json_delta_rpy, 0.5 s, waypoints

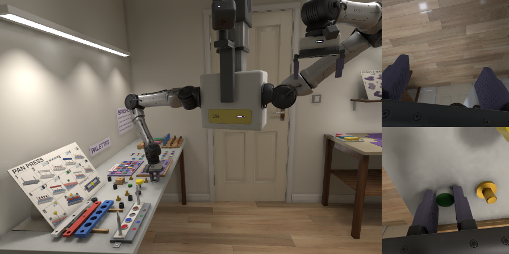R 119 -448 799, 0 0 -100, 36 -93 0, 25. L 342 336 1347, 0 0 -100, 0 -100 0, 94. Base. Camera 1069 288 1333, -88 -44 -19, -44 90 -5

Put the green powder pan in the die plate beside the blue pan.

{"right": {"position": {"x": 64.2, "y": 23.5, "z": 69.6}, "grip": 0.23}}
